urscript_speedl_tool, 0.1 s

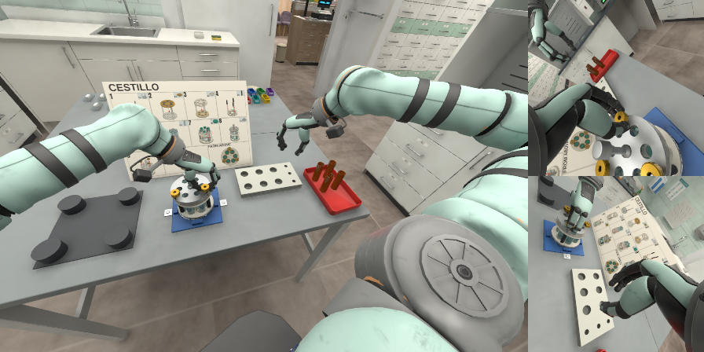R 98 295 396, 0 100 1, -84 0 54, 28, tips 13 19 104, 20 60 105, 5 59 105. L -122 382 320, 0 100 0, -96 0 -28, 15, tips 14 -26 104, 20 -53 105, 5 -53 105. Base. Camera 497, 7 71 70, 100 -9 0

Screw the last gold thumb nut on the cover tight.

speedl(in_tool([0.000, 0.000, 0.000, 0.00, 0.00, 0.00]), a=5) # right
rq_move(166) # right
set_thumb([0.000, 0.000, 0.000]) # right
set_index([0.000, 0.000, 0.000]) # right
set_middle([0.000, 0.000, 0.000]) # right
speedl(in_tool([-0.003, 0.001, 0.000, 0.00, 0.00, -0.22]), a=5) # left
rq_move(254) # left
set_thumb([0.007, 0.050, 0.018]) # left
set_index([0.007, -0.023, 0.008]) # left
set_middle([0.000, -0.018, 0.009]) # left
set_base([0.000, 0.000, 0.00])
